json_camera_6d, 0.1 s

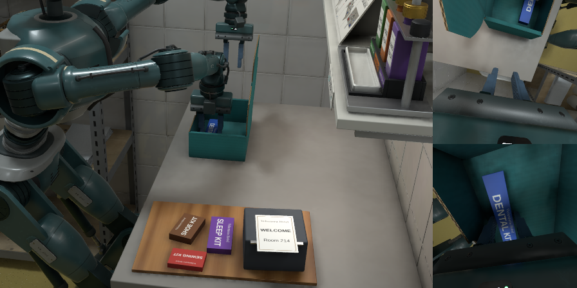R -16 -32 1609, -3 88 47, 99 9 -11, 39. L 50 -248 1742, -5 95 31, -99 -8 9, 30. Base. Camera 1555, 2 -88 -48
{"right": {"position": [-0.016, -0.032, 1.609], "rotation": [0.135, -0.465, 0.875, 0.990, 0.087, -0.107], "gripper": 0.039}, "left": {"position": [0.050, -0.248, 1.742], "rotation": [-0.114, 0.302, -0.947, -0.992, -0.081, 0.093], "gripper": 0.030}, "base": [0.000, 0.000, 0.000]}

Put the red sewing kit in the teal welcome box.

{"right": {"position": [-0.015, -0.041, 1.604], "rotation": [0.135, -0.465, 0.875, 0.990, 0.085, -0.108], "gripper": 0.047}, "left": {"position": [0.050, -0.248, 1.742], "rotation": [-0.114, 0.302, -0.947, -0.992, -0.081, 0.093], "gripper": 0.030}, "base": [0.000, 0.000, 0.000]}
